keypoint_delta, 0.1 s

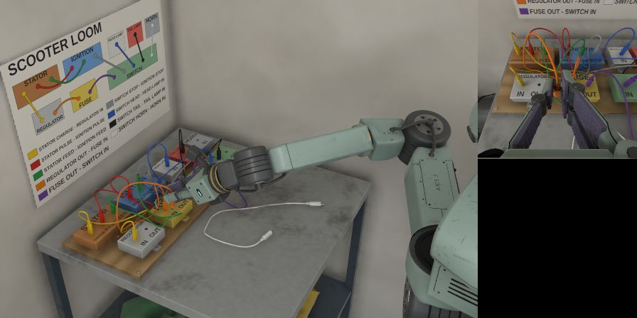R -153 765 1003, -71 58 39, 48 0 88, 10. Base. Camera 892, -1 56 83, 100 1 0

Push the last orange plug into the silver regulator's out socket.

R457502492505500509495500491
